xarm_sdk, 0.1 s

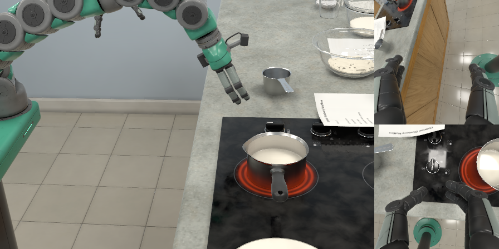R 839 -168 1115, 46 5 -89, 9 -100 -1, 36, tips 0 -27 146, 12 26 147, -12 26 147. L 462 250 1144, 35 -64 -68, -92 -11 -37, 126, tips 0 75 145, 12 -74 147, -12 -74 147. Camera 845 -1439 1733, -9 87 -49, 100 9 -4
right.set_servo_cartesian([838.9, -168.0, 1114.6, -179.6, -27.3, 5.0])
right.set_gripper_position(243)
right.move_thumb(0.0, -27.2, 145.7)
right.move_index(11.5, 25.9, 146.7)
right.move_middle(-11.5, 25.9, 146.7)
left.set_servo_cartesian([461.6, 250.1, 1143.7, -151.6, -39.1, -102.1])
left.set_gripper_position(850)
left.move_thumb(0.0, 75.2, 145.4)
left.move_index(11.5, -74.1, 146.5)
left.move_middle(-11.5, -74.1, 146.5)

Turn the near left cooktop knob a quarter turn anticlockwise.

right.set_servo_cartesian([871.3, -155.8, 1101.6, -179.6, -27.3, 1.9])
right.set_gripper_position(246)
right.move_thumb(0.0, -27.1, 145.8)
right.move_index(11.5, 25.6, 146.9)
right.move_middle(-11.5, 25.6, 146.9)
left.set_servo_cartesian([461.9, 249.5, 1143.7, -151.7, -39.2, -102.1])
